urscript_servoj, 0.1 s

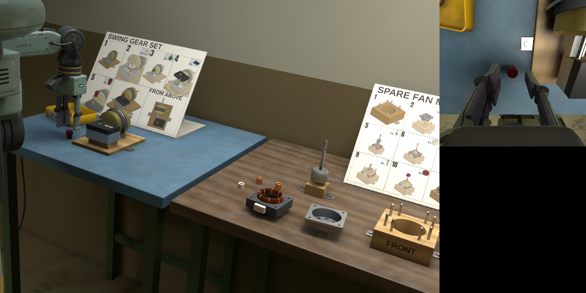R joints -78 101 81 107 -103 -96 -29, 658 188 52, 0 0 -100, -2 -100 0, 42. Torso joints 584. Base. Camera -435 -844 554, 84 41 -34, 47 -88 10
servoj([-1.3662, 1.7580, 1.4074, 1.8705, -1.7951, -1.6703, -0.5109])
rq_move(166)
set_torso([0.584])
set_base([0.000, 0.000, 0.0000])

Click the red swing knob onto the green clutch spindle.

servoj([-1.3659, 1.7444, 1.4195, 1.8753, -1.7832, -1.6635, -0.5125])
rq_move(175)
